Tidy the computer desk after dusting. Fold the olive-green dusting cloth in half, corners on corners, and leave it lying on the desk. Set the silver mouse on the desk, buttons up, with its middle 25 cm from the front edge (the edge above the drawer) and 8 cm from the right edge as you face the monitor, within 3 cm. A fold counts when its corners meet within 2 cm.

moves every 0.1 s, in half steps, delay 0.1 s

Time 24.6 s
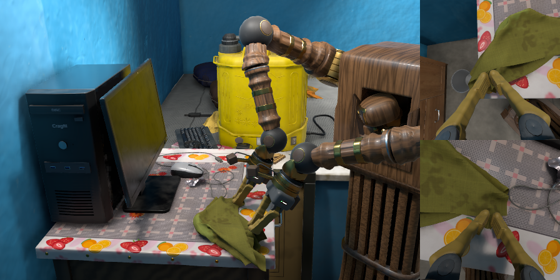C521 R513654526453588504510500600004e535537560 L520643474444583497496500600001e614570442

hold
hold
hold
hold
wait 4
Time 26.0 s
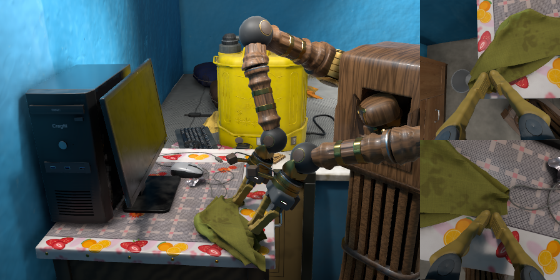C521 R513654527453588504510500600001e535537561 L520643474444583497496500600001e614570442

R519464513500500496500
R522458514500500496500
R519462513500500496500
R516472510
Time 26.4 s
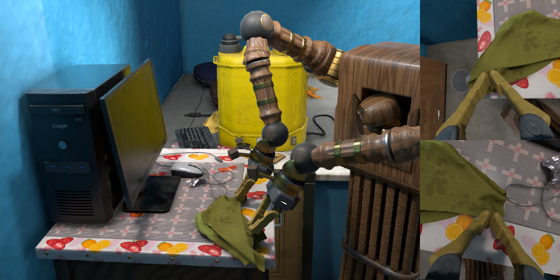C521 R515650528455589504509500600001e536533563 L520643474444583498496500600001e614570442

R510482506
hold
R504496505
hold
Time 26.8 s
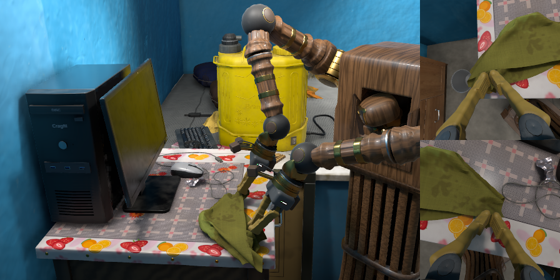C521 R517646529456590504509500600001e537530565 L520643474444583498496500600001e614570442

hold
hold
hold
hold
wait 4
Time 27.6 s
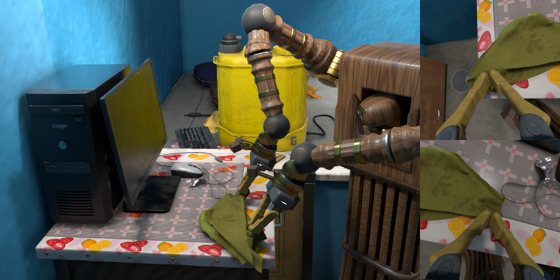C521 R517646529456590504509500600001e537530565 L520643474444583497496500600001e614570442

hold
hold
hold
hold
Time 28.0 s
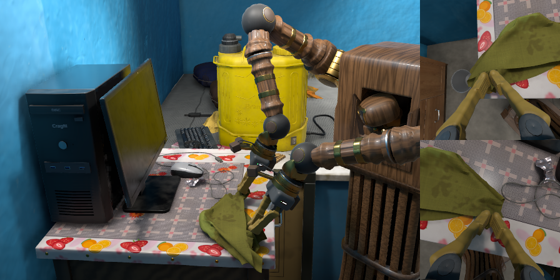C521 R517646529456590504509500600001e537530565 L520643474444583497496500600001e614570442

hold
hold
hold
hold
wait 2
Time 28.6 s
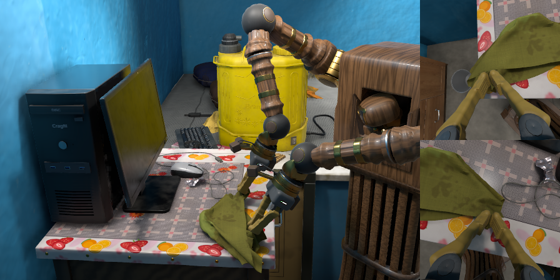C521 R517646529456590504509500600001e537530565 L520643474444583497496500600001e614570442

hold
hold
hold
hold
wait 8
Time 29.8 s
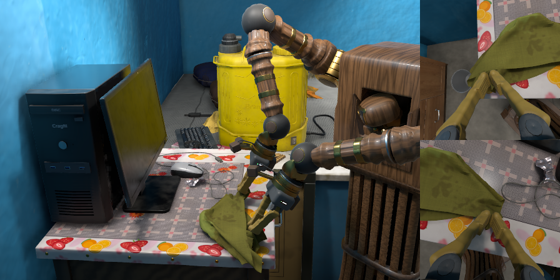C521 R517646529456590504509500600001e537530565 L520643474444583498496500600001e614570442

hold
hold
hold
hold
hold
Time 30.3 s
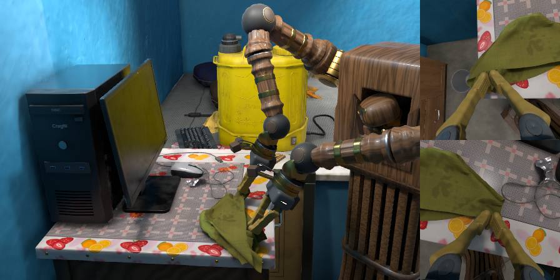C521 R517646529456590504509500600001e537530565 L520643474444583498496500600001e614570442

hold
hold
hold
hold
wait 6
